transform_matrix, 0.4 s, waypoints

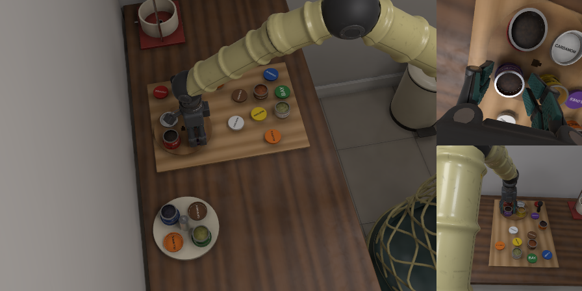R 772 -557 59, -1 0 -100, -25 -97 0, 64. Base. Camera 974 215 1341, -16 -47 -87, -91 41 -5
matrix: 0.969 -0.246 -0.010 0.772 -0.246 -0.969 0.002 -0.557 -0.010 0.000 -1.000 0.059; gripper: 0.064
base: 0.000 0.000 0.000

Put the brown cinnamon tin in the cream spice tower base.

matrix: 0.969 -0.246 -0.008 0.749 -0.246 -0.969 0.000 -0.562 -0.007 0.002 -1.000 0.100
